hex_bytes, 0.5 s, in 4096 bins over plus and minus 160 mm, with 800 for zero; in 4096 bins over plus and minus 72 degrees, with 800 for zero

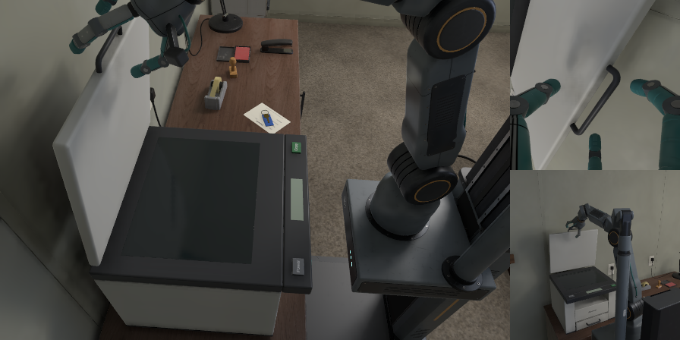R -205 304 498, -80 59 5, -59 -81 4, 99, tips 0 -57 149, 50 29 147, -51 29 147. Camera 960, 2 76 64, 100 -2 0

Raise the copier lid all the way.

8064DB3CE90C8058030008007AF7F385D8327FC77F84C7F9
